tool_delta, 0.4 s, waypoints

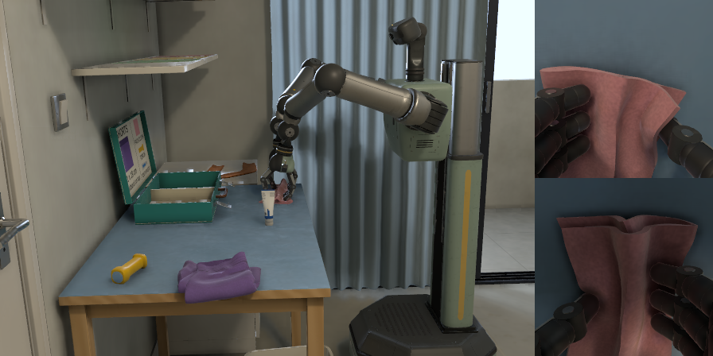R 40 549 2096, 1 100 0, 100 -1 1, 40, tips 0 -29 145, 23 29 146, 0 28 146, -23 29 146. L 16 542 1956, -21 98 0, -98 -21 0, 53, tips 0 35 145, 23 -35 146, 0 -35 146, -23 -35 146. Base. Camera 1352, -1 24 97, 100 3 0

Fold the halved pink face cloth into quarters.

R500499502500500500499t500500500i500499500m500499500r500499500 L500504502500500500516t500507500i500488500m500489500r500488500 B500500500
